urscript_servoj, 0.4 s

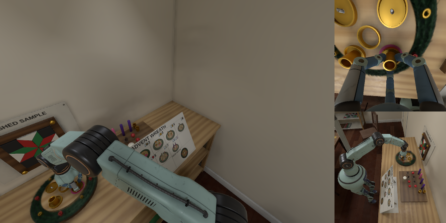R joints -24 59 64 0 51 141, 589 273 70, 2 5 -100, -47 -88 -5, 23, tips 0 -19 146, 16 10 146, -18 10 146. Torso joints 315. Base. Camera 30 148 782, 56 -57 -60, -71 -70 0
servoj([-0.4131, 1.0239, 1.1230, 0.0054, 0.8833, 2.4632])
rq_move(214)
set_thumb([0.000, -0.019, 0.146])
set_index([0.016, 0.010, 0.146])
set_middle([-0.018, 0.010, 0.146])
set_torso([0.315])
set_base([0.000, 0.000, 0.0000])

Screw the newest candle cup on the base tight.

servoj([-0.4141, 1.0200, 1.1318, 0.0033, 0.8729, 2.9214])
rq_move(240)
set_thumb([0.000, -0.008, 0.141])
set_index([0.003, 0.002, 0.139])
set_middle([-0.004, 0.001, 0.139])
set_base([0.000, 0.000, -0.0001])
